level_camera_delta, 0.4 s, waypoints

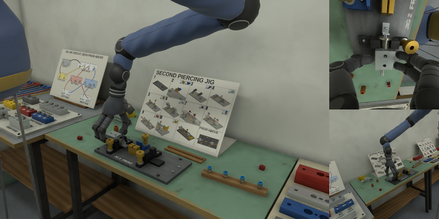R -197 479 980, -13 99 -4, -59 -11 -80, 51, tips 0 -37 160, 15 38 163, -15 36 162. Base. Camera 521, 1 34 94, 100 -2 0

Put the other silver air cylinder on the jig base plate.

R500470506501500499499t500500500i500499499m500500499 B500500500
